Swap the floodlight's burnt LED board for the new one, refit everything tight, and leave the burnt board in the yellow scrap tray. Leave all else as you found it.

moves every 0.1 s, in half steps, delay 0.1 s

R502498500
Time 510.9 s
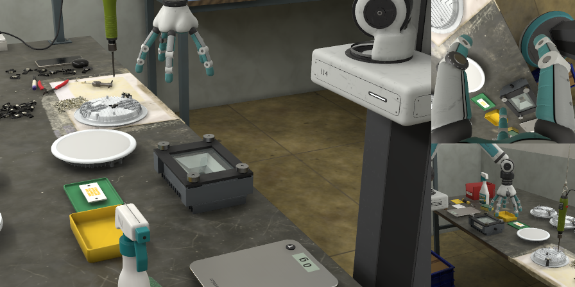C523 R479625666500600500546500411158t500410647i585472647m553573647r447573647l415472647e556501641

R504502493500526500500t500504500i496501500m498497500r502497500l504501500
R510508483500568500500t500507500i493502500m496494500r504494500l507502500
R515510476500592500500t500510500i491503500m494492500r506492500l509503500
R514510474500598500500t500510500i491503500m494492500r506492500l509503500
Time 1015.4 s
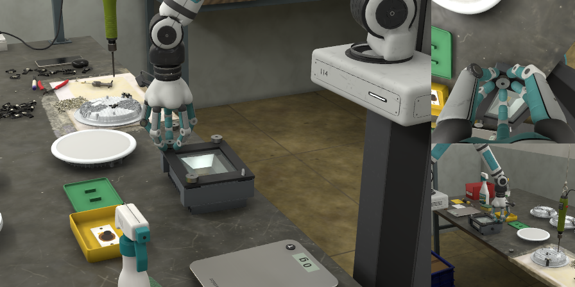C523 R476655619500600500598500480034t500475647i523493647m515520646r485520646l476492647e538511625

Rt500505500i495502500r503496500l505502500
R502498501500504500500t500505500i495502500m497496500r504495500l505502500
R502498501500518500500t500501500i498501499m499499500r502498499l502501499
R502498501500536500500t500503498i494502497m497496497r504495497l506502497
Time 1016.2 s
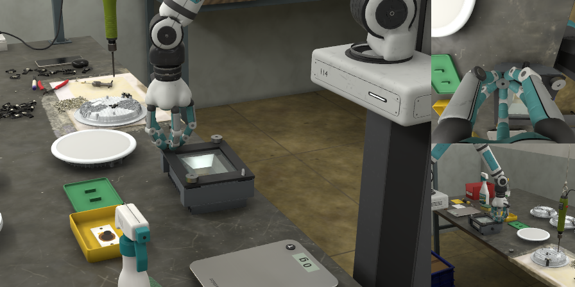C523 R477655619500600500584500445021t500482646i517494646m511515646r489516646l481494646e538511625

R500498500500602500500t500507496i489506493m493490493r506489493l513503493
R500498502500602500500
R500496502500604500500
R500496502500604500500i489505494
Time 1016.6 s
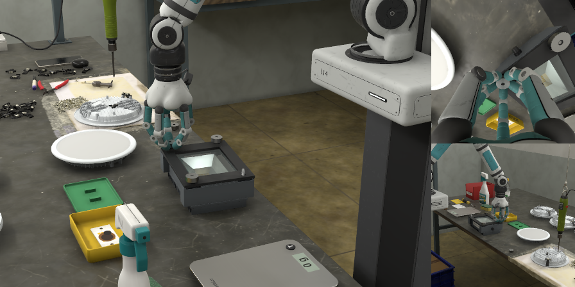C523 R477655619500600500512500401021t500482645i517494646m511515646r489516646l482494646e538511625

R500496502500602500500m494490494
R500496502500602500500
R500496502500602500500
R500496502500604502500i489506493r505489494
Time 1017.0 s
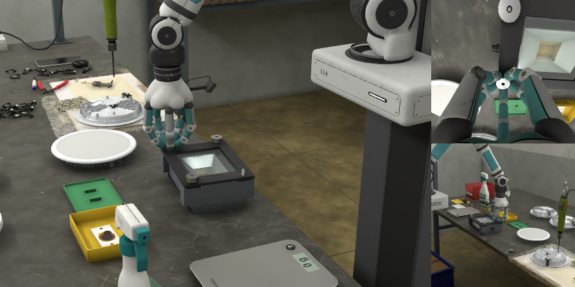C523 R477655619500600500439500421021t500482645i517494646m511515646r490516646l482494646e538511625

R500496502500604502500
R500496502500602500500
R501496504500602500500
R501496504500602500500
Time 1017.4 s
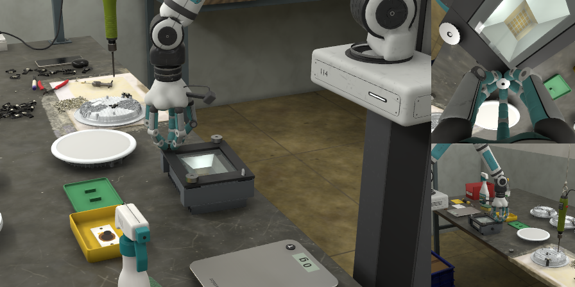C523 R477655619500600500401500487021t500482645i517494646m511515646r490515646l482494646e538511625

R500496502500602500500
R500496502500604500500m493491494r504489495
R503496503500604500500
R503496503500602502500
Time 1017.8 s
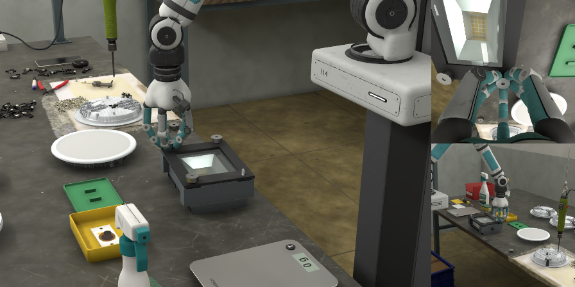C523 R476655619500600500420500560021t500482645i517494646m511514645r489515646l482494646e538511625

R502498501500602502500
R502496501500604500500
R502496501500604500500
R502498501500602500500
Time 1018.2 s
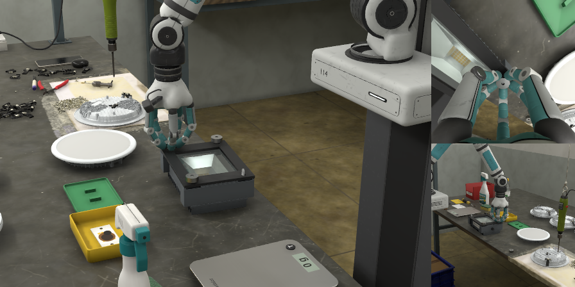C523 R476655619500600500486500599021t500482646i517494646m511515645r489515646l482494646e538511625

R502496501500602500500
R502496501500602500500
R502498501500602500500
R502496501500580500500
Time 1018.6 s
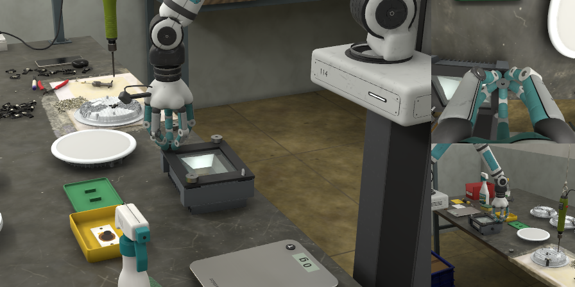C523 R476655619500600500559500580021t500482646i517494646m511515645r489515646l482494646e538511625

R502496501500538500500
R502498501500510500500t500506497i491506495m495492495r503491495l510504495
Rt500505498i493505496m496494497r502492496l508503496
R502496501i492505496m496493496
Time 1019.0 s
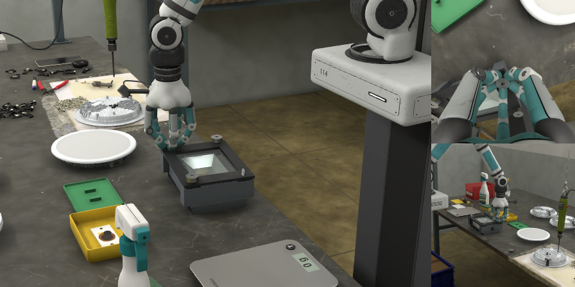C523 R476655619500600500584500554021t500482646i517494646m511515645r489515646l482494646e538511625

Rt500503499i496503498m498497498r501496498l505502498
R502498501500498500500t500501500i499500500m500500499r501500500l501500500
R502498501500492500500t500500499i500500499m500501500r500501500l500500499
R502498501500482500500t500500499i501500499l500500499
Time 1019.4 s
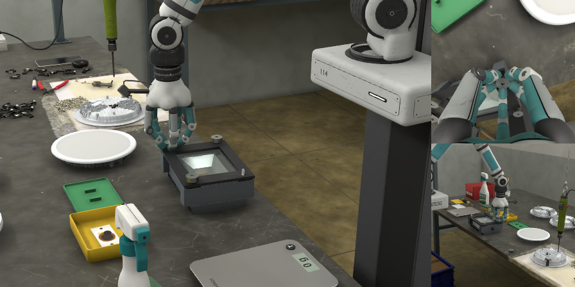C523 R476655619500600500584500554022t500481646i518494646m511515646r488515646l481493647e538511625

R502498501500458500500t500499499m501500500l499500499
R502498501500424500500i501500500m501501500r499501500
R502498500500402500500t500497500i503499500m503503500r498503500l497499500
R500498500498396500500m502502500
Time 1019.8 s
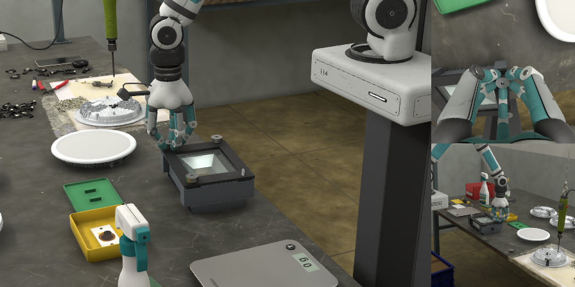C523 R477655619500600500561500579025t500479646i519494646m512516646r488516646l480493646e538511625

R500498502498396500500t500498500i502499500
R500498502500396500500t500499500i502499500m501501500r499502500
R502498501500396500500t500499500m501502500l499500500
R502498500500396500500t500499501i502500501m501502501l499500500
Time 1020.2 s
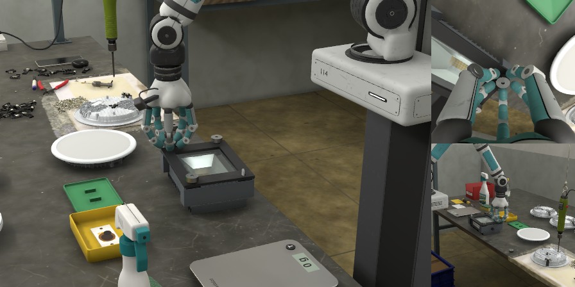C523 R477655619500600500487500599030t500476646i522493646m513518646r486519646l478492646e538511625

R500498500500396500500r499501500
R500498502500396500500
R502500501498396500500
R502500501498396500500
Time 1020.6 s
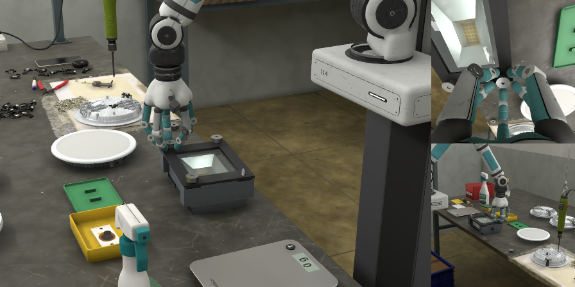C523 R476655619500600500420500561034t500475647i524492647m515520646r485520646l477492646e538511625

R500498502500396500500
R500498502500396500500t500499500
R502498500500396500500
R502498500500396500500
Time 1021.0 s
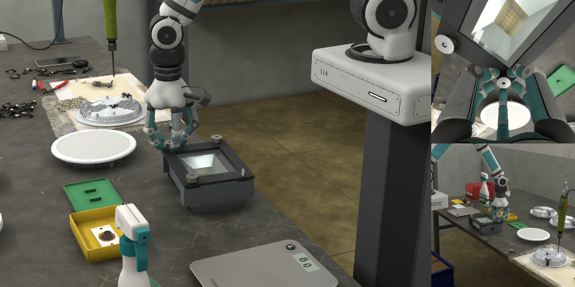C523 R476655619500600500400500496034t500475647i524492647m515520647r485520646l477492646e538511625

R502498500500396500500
R500498502500396500500
R500498502500396500500
R502498501500396500500
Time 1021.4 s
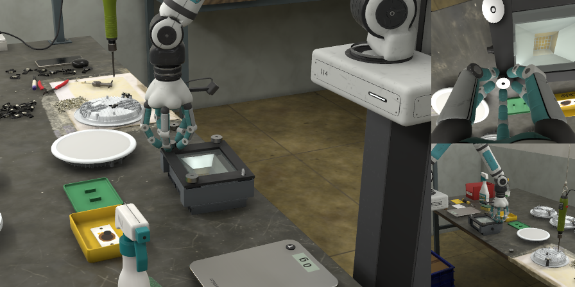C523 R477655619500600500440500420034t500474647i524492647m515520647r485520646l477492646e538511625

R502500501500396500500
R502500500498396500500
R500498500498396500500
R500498502500396502500
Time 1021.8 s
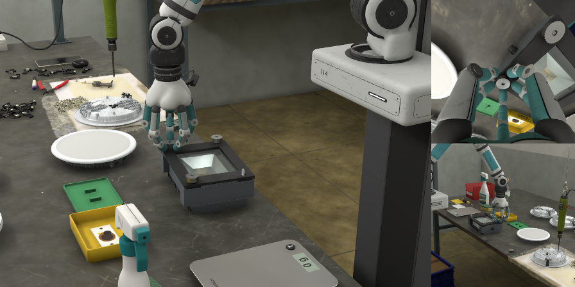C523 R477655619500600500505500400034t500474647i524492647m515520647r485520646l477492646e538511625

R502498501500396502500
R502498501500396500500
R500498502500396500500
R500498502500408500500
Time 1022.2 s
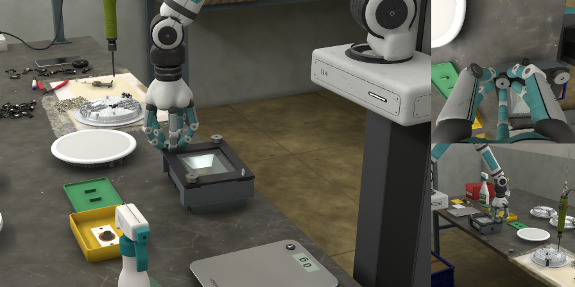C523 R477655619500600500581500441034t500474647i524492647m515520647r485520646l477492646e538511625

R502498500500448500500
hold
hold
Rt500501500i499500500
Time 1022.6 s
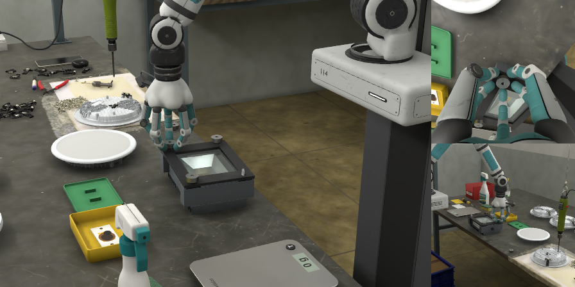C523 R477655619500600500598500480034t500474647i524492647m515520647r485520646l477492646e538511625

Rt500505500i496501500m498497500r502497500l503502500
R502498501500502500500i495501500m497496500r503497500l504502500
R502498501500506500500t500505500i495502500m497496500r503497500
R500500502500522500500t500505500i495502500m497496500r503496500l504501500
R500500502500542500500t500503500i495502500m497496500l504501500
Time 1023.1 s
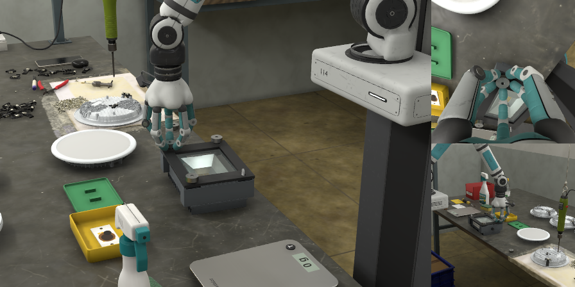C523 R477655619500600500598500478026t500479647i520494647m512517647r487518646l480493646e538511625

R502498501500568500500t500500499m499499500r503496500l504501500
R502498501500590500500t500504497i495502497m497496497r503496497l505501497
R502500501500600500500t500508496i490503494m493492494r505492494l510503494
R500500502500604500500t500511495i487505491m491489492r508488492l514504492
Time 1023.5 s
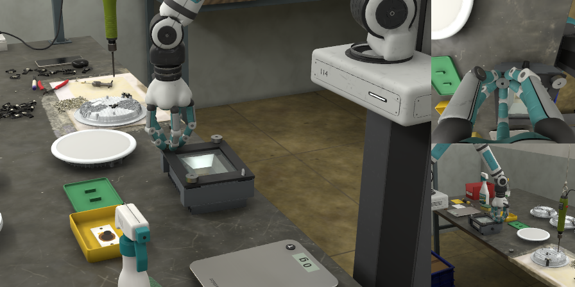C523 R477655619500600500576500435023t500481646i517494648m512515647r489516647l481494647e538511625

R500498500500604500500
R500498500500602500500t500509496i488505493l514502493
R500498500500602502500m491490493
R500498502500604502500r507489493
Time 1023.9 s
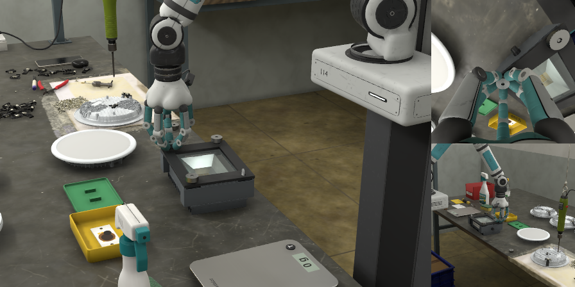C523 R477655619500600500508500400021t500483646i516495646m511514646r489516646l482495646e538511625

R500498502500604500500
R500498502500602500500
R500498502500602500500
R500498502500602500500
